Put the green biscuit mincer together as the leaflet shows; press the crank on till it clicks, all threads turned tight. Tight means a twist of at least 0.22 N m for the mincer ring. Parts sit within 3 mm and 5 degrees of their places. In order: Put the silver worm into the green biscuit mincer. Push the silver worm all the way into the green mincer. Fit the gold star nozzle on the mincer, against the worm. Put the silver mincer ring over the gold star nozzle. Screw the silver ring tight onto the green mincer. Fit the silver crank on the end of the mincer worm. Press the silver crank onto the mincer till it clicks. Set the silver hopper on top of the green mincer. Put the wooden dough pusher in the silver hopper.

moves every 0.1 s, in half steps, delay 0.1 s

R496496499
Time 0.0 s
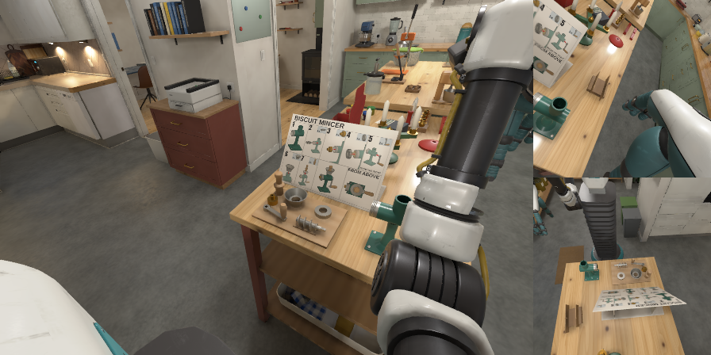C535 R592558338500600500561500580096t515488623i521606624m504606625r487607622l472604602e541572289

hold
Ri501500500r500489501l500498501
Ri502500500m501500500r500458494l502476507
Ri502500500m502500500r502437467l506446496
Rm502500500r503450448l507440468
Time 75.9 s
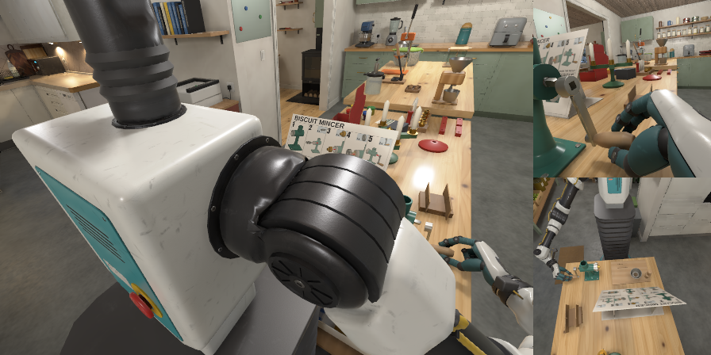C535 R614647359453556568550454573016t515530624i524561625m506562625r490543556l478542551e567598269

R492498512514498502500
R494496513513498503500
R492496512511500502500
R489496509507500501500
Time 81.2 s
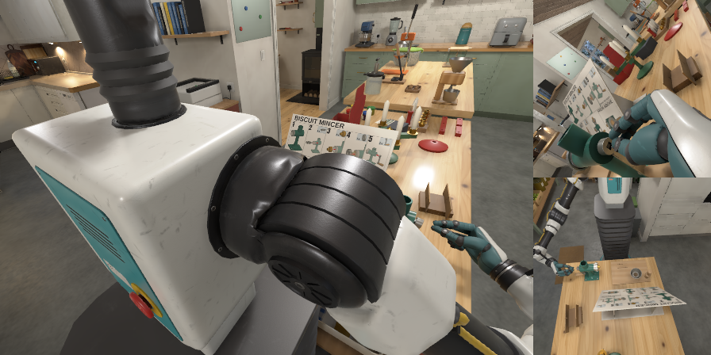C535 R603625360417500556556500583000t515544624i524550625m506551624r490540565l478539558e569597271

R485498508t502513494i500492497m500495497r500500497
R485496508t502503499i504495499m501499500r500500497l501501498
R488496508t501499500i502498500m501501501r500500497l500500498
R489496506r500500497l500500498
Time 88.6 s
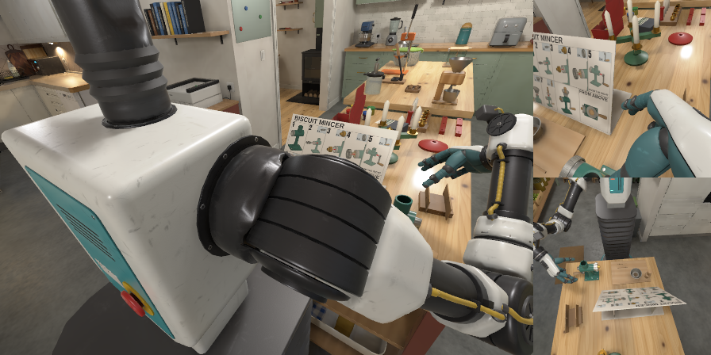C535 R598597383435573521544513589096t515488623i524606624m506606625r490540566l479539560e570592295

B481541521
B479546523
B476550525
R499498499 B475552526
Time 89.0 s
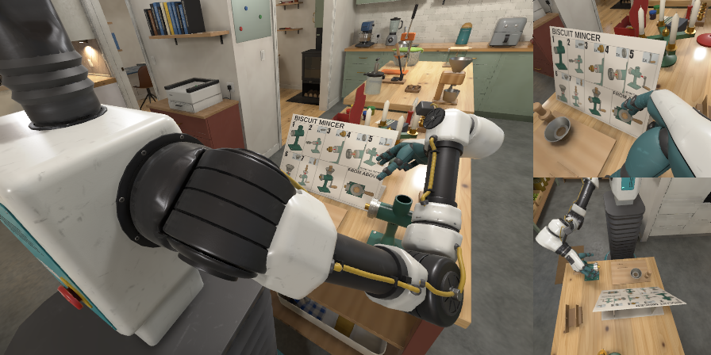C535 R571597394434573517538513592096t515488623i524606624m506606625r490540566l479539560e552592304

B475552527
B475552527
B475552527
B476550526
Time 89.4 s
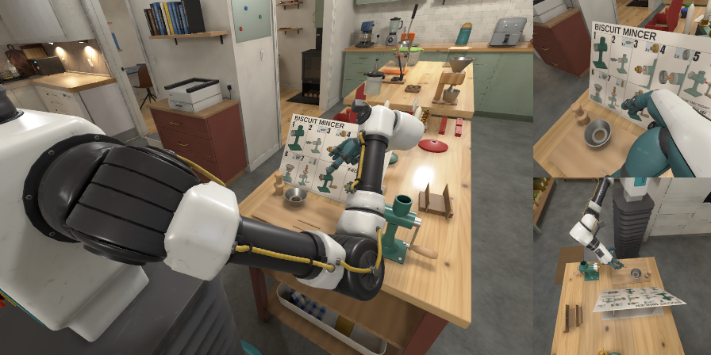C535 R539597405433573511531513594096t515488623i524606624m506606625r490540566l479539560e527592313

B478546524
B481540520
B484534517
B487527514
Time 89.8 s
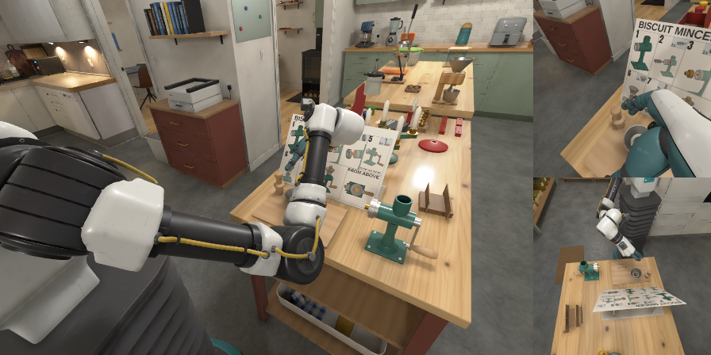C535 R511596412433574507524513596096t515488623i524606624m506606625r490540566l479539560e505592320

B491520510
B495512506
hold
hold
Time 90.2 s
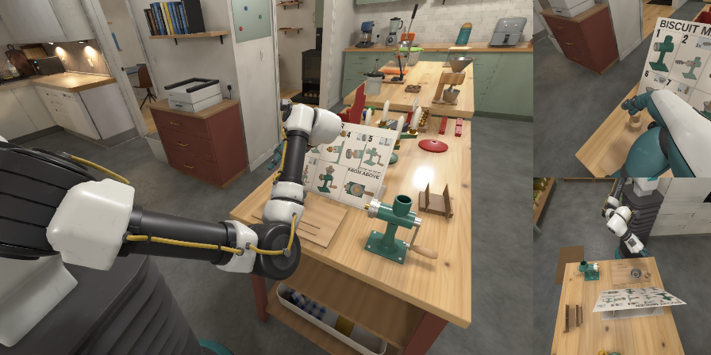C535 R500596414432574505521513597096t515488623i524606624m506606625r490540566l479539560e495592323

hold
hold
hold
R493494499
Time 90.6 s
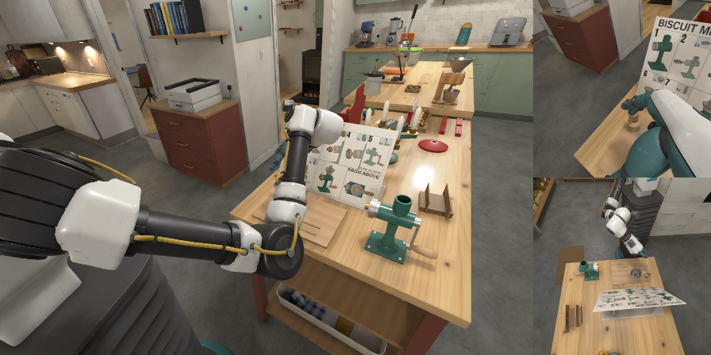C535 R501597414432573505522513597096t515488623i524606624m506606625r490540566l479539560e495592323

hold
hold
hold
hold
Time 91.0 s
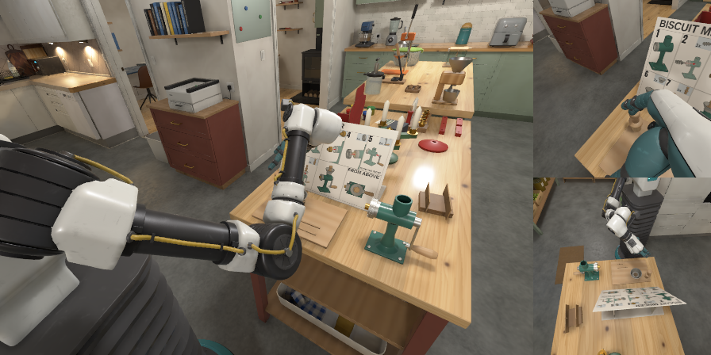C535 R501597414432573505521513597096t515488623i524606624m506606625r490540566l479539560e495592323

hold
hold
R497498500500500497500
R505512507498502487500
R512528516497506476500
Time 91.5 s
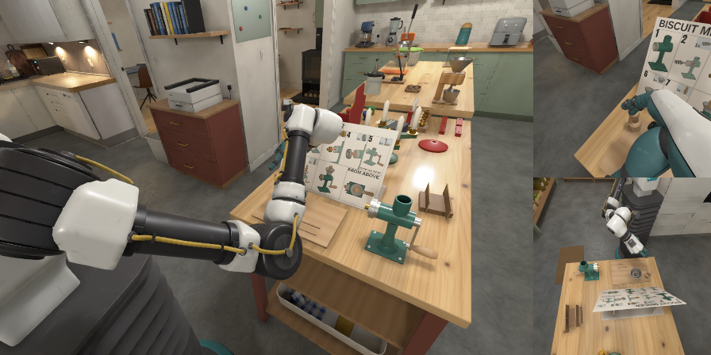C535 R501597414433574505522513597096t515488623i524606624m506606625r490540566l479539560e494592323

R517538523497506468500
R520540523496506465500
R520542523496506465500
R518542522495508466500
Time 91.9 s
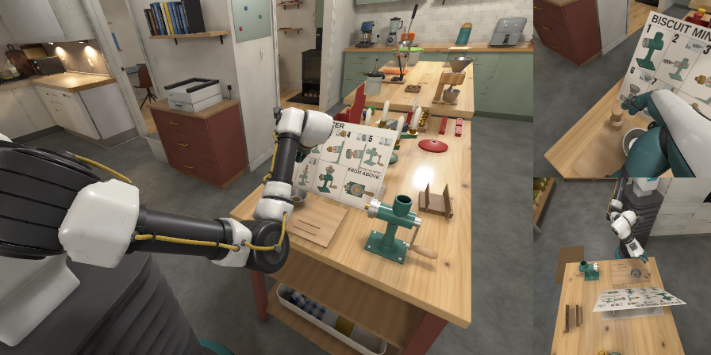C535 R506605419449586505528510595096t515488623i524606624m506606625r490540566l479539560e488595329

R518540522495508466500
R518540522496506465500
R516542522495506463500
R516544522494506465500
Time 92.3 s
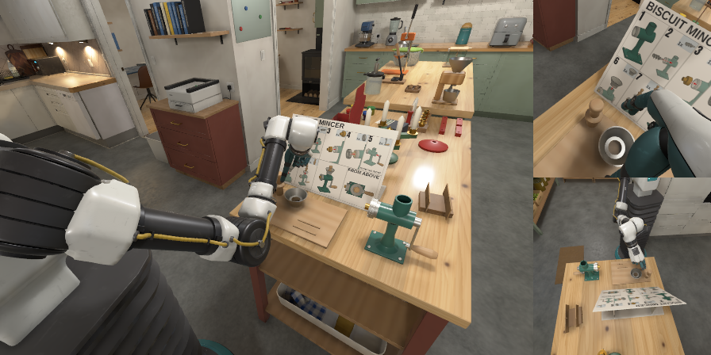C535 R512615424472596504535506594096t515488623i524606624m506606625r490540566l479539560e479599336

R514550520494506468500
R514554518495506472500
R509552511497504479500
R503544505501502487500
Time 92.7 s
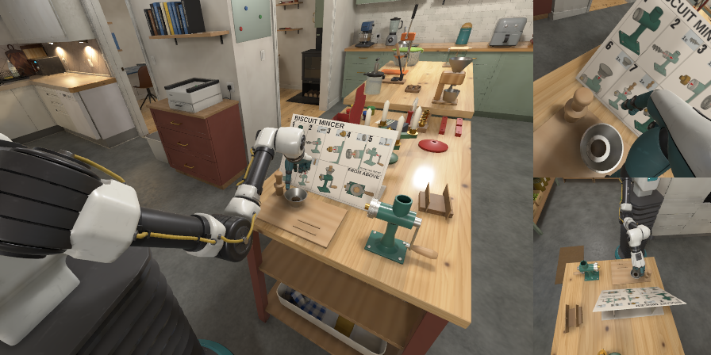C535 R516626428495600500540502592096t515488623i524606624m506606625r490540566l479539560e469602341

R500534500
R499526499
R499514499499500499500
hold
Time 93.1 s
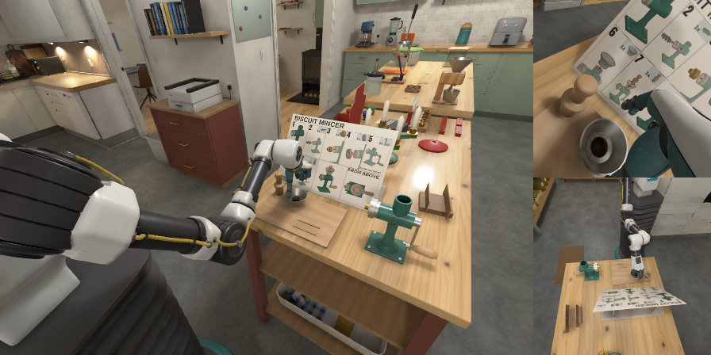C535 R517635429500600501541500591096t515488623i524606624m506606625r490540566l479539560e466604341

R496496499500500500500
hold
hold
hold
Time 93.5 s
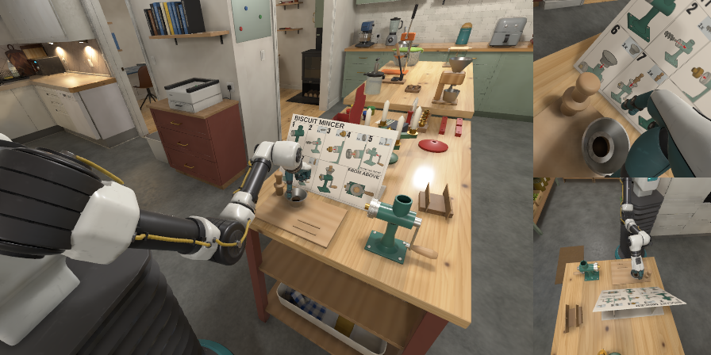C535 R517636429500600500541500591096t515488623i524606624m506606625r490540566l479539560e466604341

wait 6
R501512499
R504526498
R503532500
R500528500t500510502i500495501m500494500
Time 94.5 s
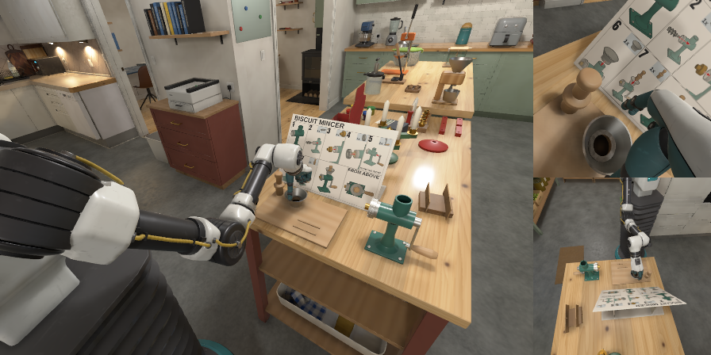C535 R518639429500600500541500591096t515488623i524606624m506606625r490540566l479539560e466604341

R497522500t500518502i500488501m500488500
R497518497i500487500m500488500
R497514497t500505500i500489500m500488500
R497514497i500500501m500499500r500500499
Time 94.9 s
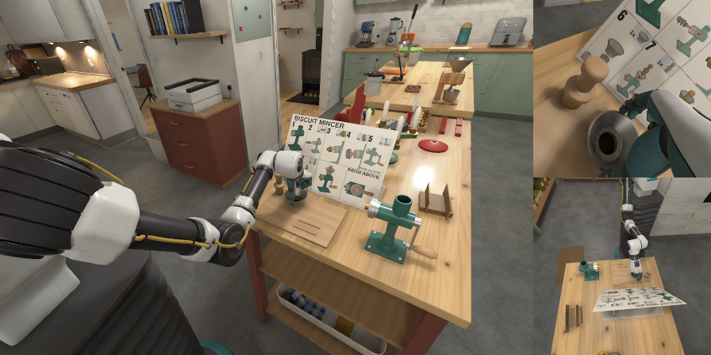C535 R518644429500600500541500591082t515499624i524597625m506597625r490540566l479539560e466605340

Rt501510501i500498501m500499500r500500497l500500498
Rt501517501i499496501m500500501
Rt501514501i499493501m500496500r500500497l501500497
Rt501514500i499488501m500492499r500500497
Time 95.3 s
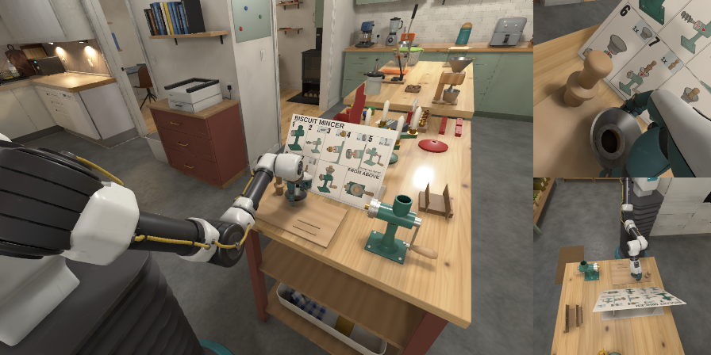C535 R518646429500600500541500591078t515503624i524598625m506595626r490540564l479539558e465605340

Rr500500497l501501497
Rm500494500r500500497
Rt501515500i499490501r500500497l500500498
Rm500496500r500501497l500500498
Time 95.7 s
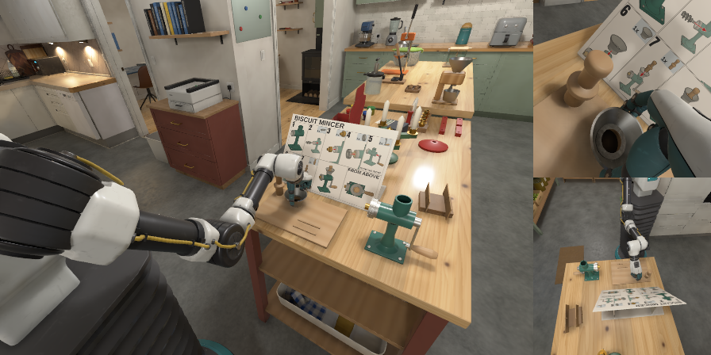C535 R518646429500600500541500591076t515502624i524596625m506592625r490540561l479540555e465605340

hold
R496486499
R497476497r500501498l500501498
R499462499
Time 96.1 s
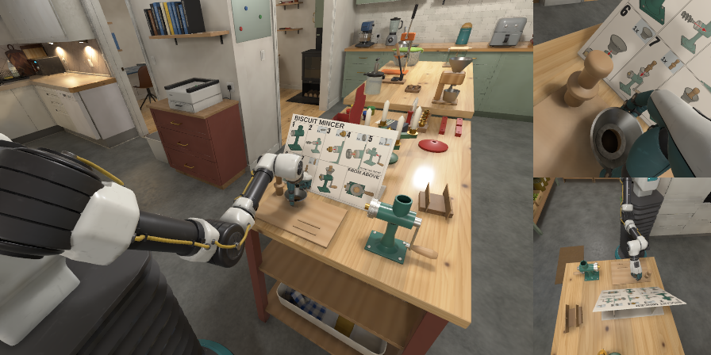C535 R518646429500600500541500591076t515503624i524596625m506592625r490541558l479540553e465605340

R503450497500502500500
R513432488500504500500r500501499l500501499
R528420477500508500500
R545414465500514500500
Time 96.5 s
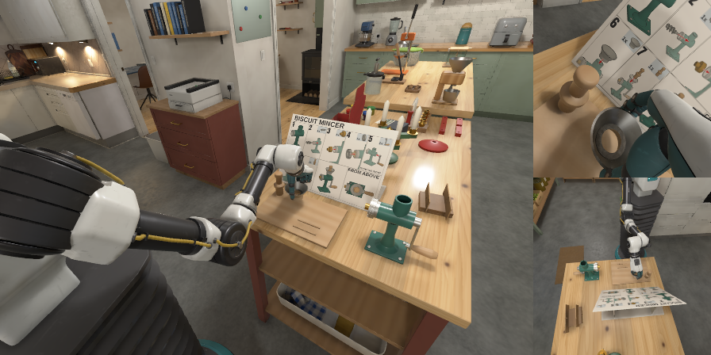C535 R519637428500600500542500591076t515503624i524596625m506592625r490542556l478541551e467604340

R558420452500518500500
R566426446500520500500
R569434443497520500500
R571436440497522500500
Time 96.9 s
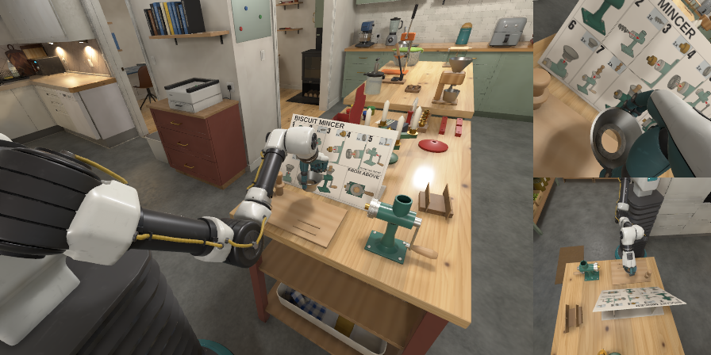C535 R531620419500600500553500585076t515503624i524596625m506592625r490542556l478542551e478600336

R571440440500522500500
R571440440500522500500
R573440436499522499500
R573442436499522499500
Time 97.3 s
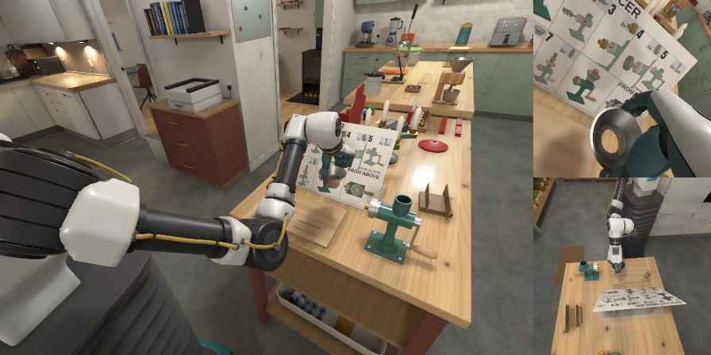C535 R547608406500600499566501576076t515503624i524596625m506592625r490542556l478542551e490594329

R570444436499522499500
R570444436500522500500
R571444432501524499500
R572448430501524499500
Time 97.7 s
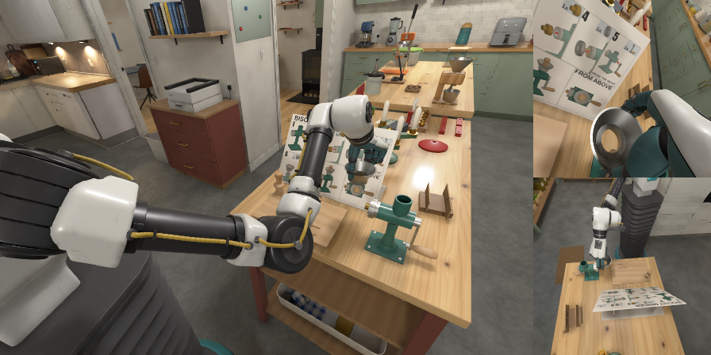C535 R563597393500600499577501564076t515503624i524596625m506592625r490542556l478542551e500585321

R571456429501524499500
R563472435501522499500
R553490443501518499500
R536512460500512500500
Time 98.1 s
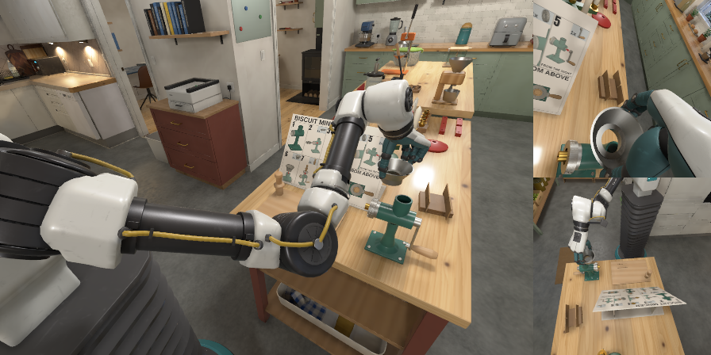C535 R578589378500600500587500549076t515503624i524596625m506592625r490542556l478542551e507577314

R520526478500508500500
R505530491
R498526496
R496512499
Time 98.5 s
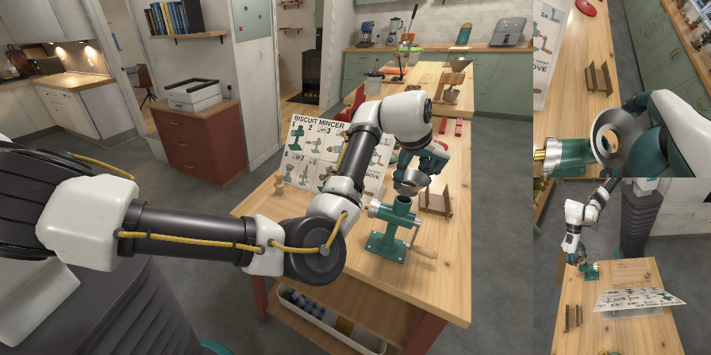C535 R584594373500600500590500544076t515503624i524596625m506592625r490542556l478542551e508576310

hold
hold
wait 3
R497494500
hold
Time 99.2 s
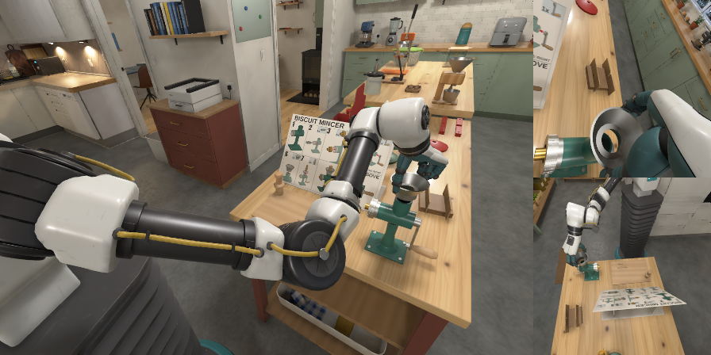C535 R584596373500600500590500544076t515503624i524596625m506592625r490542556l478542551e508577309

hold
hold
R496498499
R494502498
R496504496
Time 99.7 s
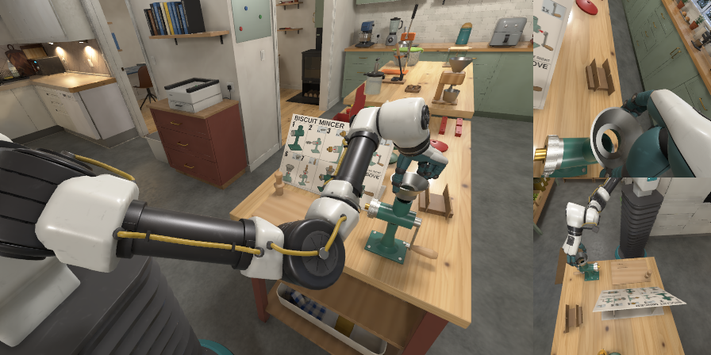C535 R584596373500600500590500544076t515503624i524596625m506592625r490542556l478542551e508577309

R497504497
R497506497
R496508499
R496506499
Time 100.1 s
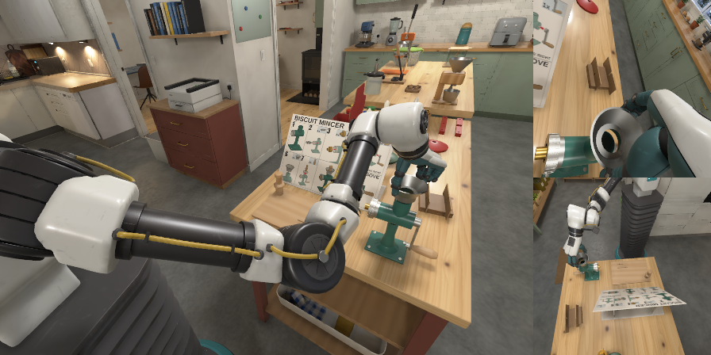C535 R584598372500600500590500544076t515503624i524596625m506592625r490542556l478542551e508577308

R496506499
R496506499
R497506500
R499504499
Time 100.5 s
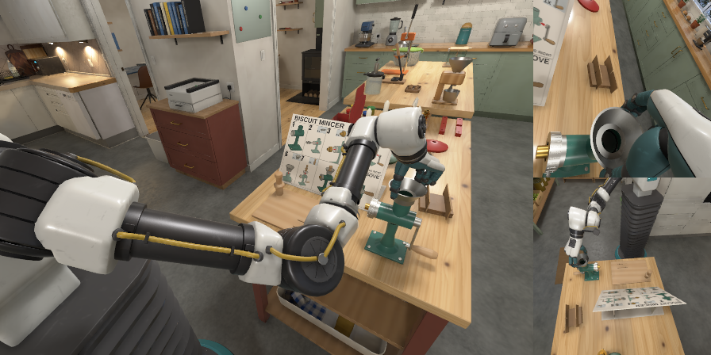C535 R584601373500600500590500544076t515503624i524596625m506592625r490542556l478542551e507578307

R497504497
R497506497
R496506499
R496504499t501507501i499495501m500498500
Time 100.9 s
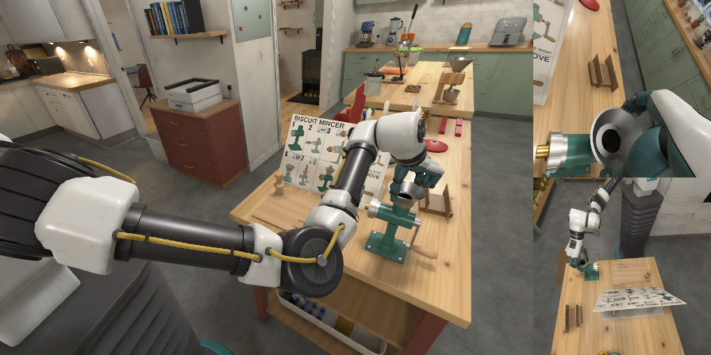C535 R584603372500600500590500544076t515503624i524596625m506592625r490542556l478542551e507579307

R496500499t499500500i500500501m500499500
R497498500t500498500i500502500m500502500
Rt500496500i500504500m500504500
Rt500490500i500505500m500510500r500499502l500499501
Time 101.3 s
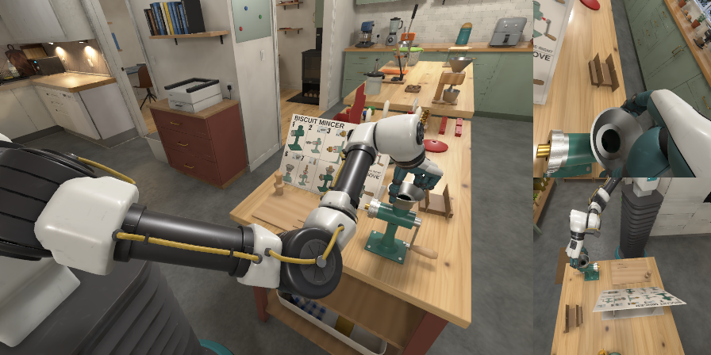C535 R584604373500600500590500544081t515500624i524598625m506594625r490542556l478542551e507579307

Rr500497503l501498505
Rm500505500r500499506l500499504
R497488497t501500500i500499500r500499504l501498504
R497474497r500500503l500499504
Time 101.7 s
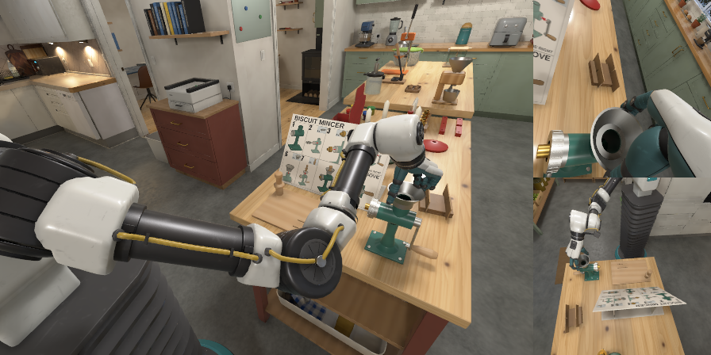C535 R584604373500600500590500544096t515491624i524603625m506602626r490540561l478540555e507579307

R494454500t500513501i500490500m500489500r500500505l501499505
R490438505499498501500t500513500i500488500
R476432521499488501500t500511500i500489500m500489500
R452440546499476501500t500509500i500489500m500488500
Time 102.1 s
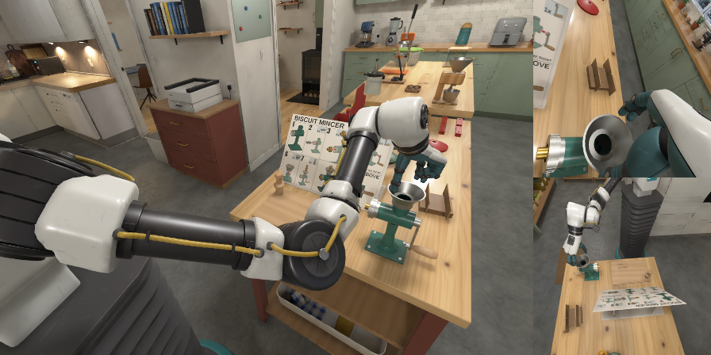C535 R583594373499600500589501545073t515503625i524591626m506593626r490540566l479539560e508577309

R433456564499466501500t500510500i500489500m500488500
R426478571499462501500t500505500i500496500m500495500
R425494573500462500500t500502500i500496500m500496500
R424504571500462500500t500498500i500500499m500499500
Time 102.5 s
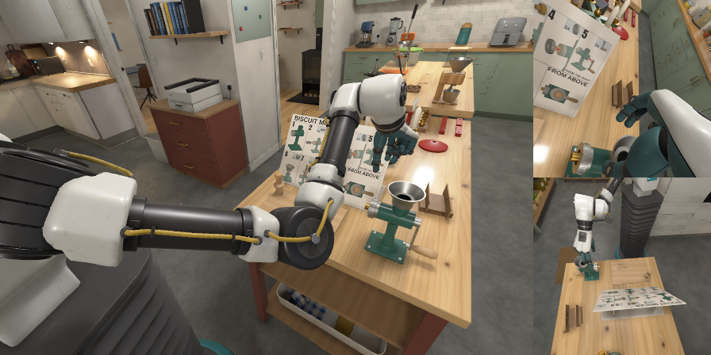C535 R570587387499600499575502566055t515512625i524582626m506582626r490540566l479539560e506577318

R422508570500462503500t500503499i500497499m500497499r500500499l500500499
R421512572500462503500i500499500m500499500r499500500
R419514570501462501500t500504499i500497500m500497499
R418516572500460500500t500501500i500500501m501500500
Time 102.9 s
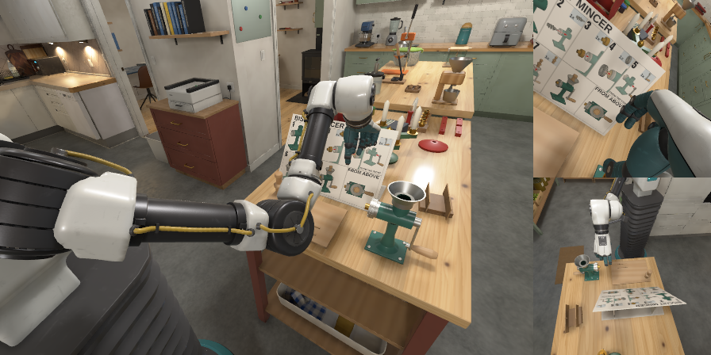C535 R554590402498600498554503584050t515514624i524579625m506579625r490540566l479539559e500582328

R418514569500462500500m500501500
R419516567501462501500i500501500
R419520567501462501500
R416520568503462500500
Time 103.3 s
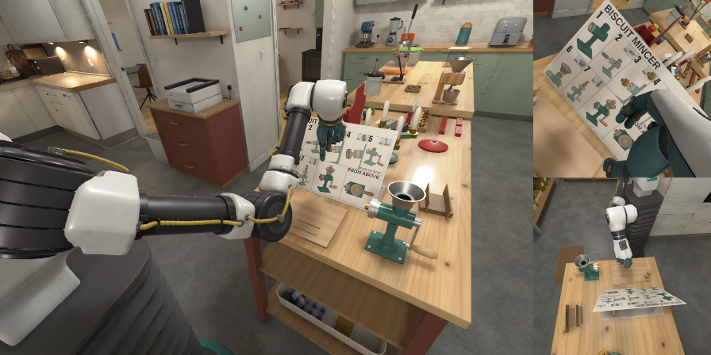C535 R537594417499600498528502596049t515515624i524579625m506579625r490540566l479539559e491585339

R416522568503462500500
R416524568503462500500
R416528565501462501500
R417536563501462501500
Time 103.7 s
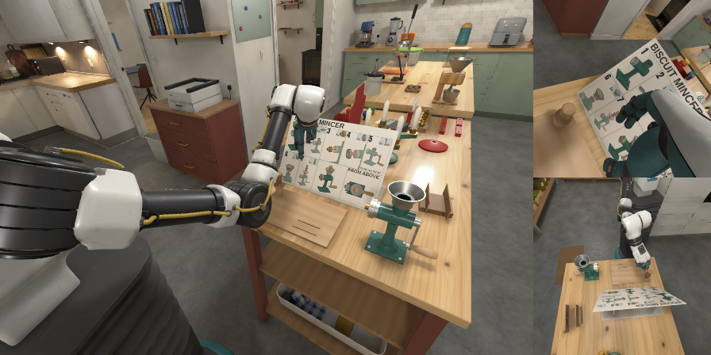C535 R520600432499600499501501600049t515515624i524579625m506580625r490540566l479539559e481586350

R426544557503466500500
R434554548501470499500
R452556533501478499500
R469554518503486500500
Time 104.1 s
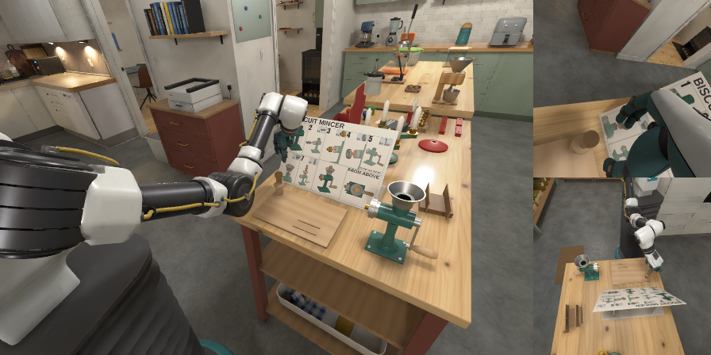C535 R505611444499600499477501597049t515515624i524579625m506580625r490540566l479539559e472585358

R483546507
R493536502500498500500
R497522500
hold
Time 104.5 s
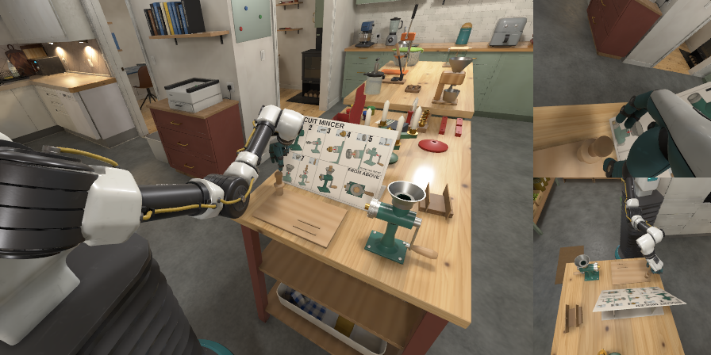C535 R503621446499600499472500596049t515515624i524579625m506580625r490540566l479539559e469587359

R497500497
R497496497
hold
hold
hold
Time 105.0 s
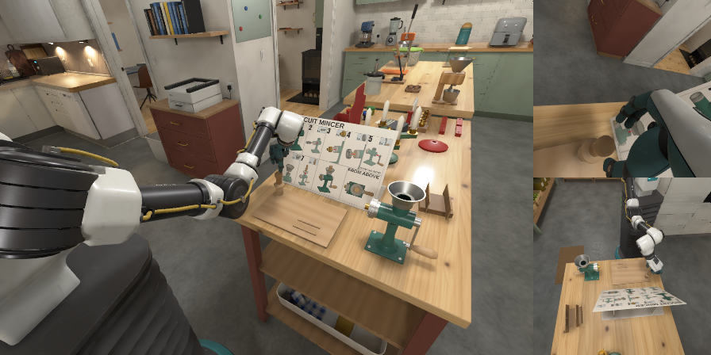C535 R503621446499600500472500596049t515515624i524579625m506580625r490540566l479539559e469587359

hold
R498496496
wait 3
R497512500501500499500
R497528500
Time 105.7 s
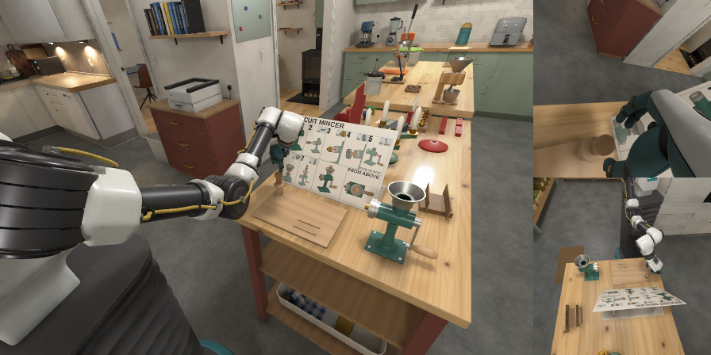C535 R503621445499600500472500596049t515515624i524579625m506580625r490540566l479539559e469587358

R497532500
R497528500t500506500i500494500m500494500
R496522499t500512500i500488500m500488500
R497518497i500488500m500488500
